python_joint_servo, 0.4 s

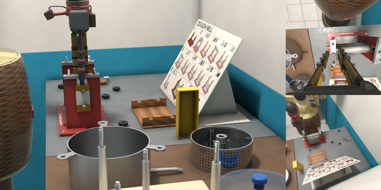R joints 19 -14 43 122 0 28 -12, 342 -107 185, 0 0 -100, 11 99 0, 32. Torso joints 266. Camera 126 -1412 523, 28 91 -30, 95 -30 -1
arm.servo_j([0.333, -0.236, 0.755, 2.131, -0.004, 0.488, -0.217])
arm.gripper.move(0.032)
torso.move(0.266)

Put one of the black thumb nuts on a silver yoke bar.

arm.servo_j([0.280, -0.313, 0.684, 2.169, 0.006, 0.594, -0.258])
arm.gripper.move(0.046)
